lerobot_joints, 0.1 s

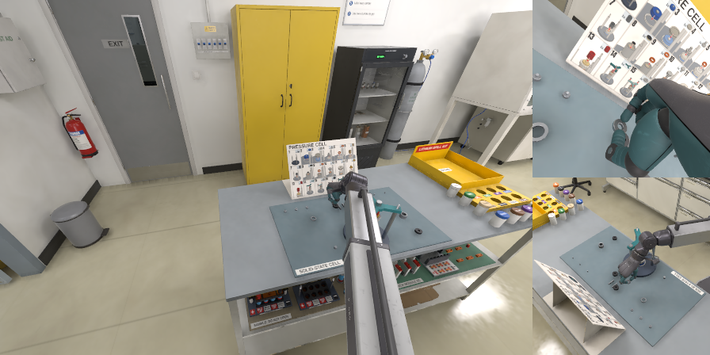R joints 11 93 188 16 -56 -26, 820 -97 95, 5 0 -100, 98 17 5, 0, tips 18 33 104, 19 62 105, 7 33 75, -8 30 69, -17 31 61. Torso joints 609. Base. Camera 43 176 757, 82 4 -57, 5 -100 0
{"j1.pos": 11.3, "j2.pos": 92.7, "j3.pos": 188.3, "j4.pos": 15.9, "j5.pos": -56.0, "j6.pos": -26.0, "grip.pos": 0, "thumb_x.pos": 17.9, "thumb_y.pos": 32.7, "thumb_z.pos": 103.9, "index_x.pos": 18.6, "index_y.pos": 62.0, "index_z.pos": 105.0, "middle_x.pos": 6.9, "middle_y.pos": 33.0, "middle_z.pos": 75.4, "ring_x.pos": -8.0, "ring_y.pos": 29.5, "ring_z.pos": 68.7, "little_x.pos": -16.7, "little_y.pos": 31.0, "little_z.pos": 60.5, "t1.pos": 609.3, "forward.pos": 0.0, "left.pos": 0.0, "turn_left.pos": 0.0}

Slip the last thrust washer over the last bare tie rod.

{"j1.pos": 13.5, "j2.pos": 96.5, "j3.pos": 182.4, "j4.pos": 17.2, "j5.pos": -60.6, "j6.pos": -28.0, "grip.pos": 0, "thumb_x.pos": 17.4, "thumb_y.pos": 33.6, "thumb_z.pos": 102.6, "index_x.pos": 18.5, "index_y.pos": 57.4, "index_z.pos": 103.2, "middle_x.pos": 6.8, "middle_y.pos": 32.7, "middle_z.pos": 75.9, "ring_x.pos": -8.2, "ring_y.pos": 29.4, "ring_z.pos": 67.0, "little_x.pos": -16.2, "little_y.pos": 30.6, "little_z.pos": 62.1, "t1.pos": 609.4, "forward.pos": 0.0, "left.pos": 0.0, "turn_left.pos": 0.0}
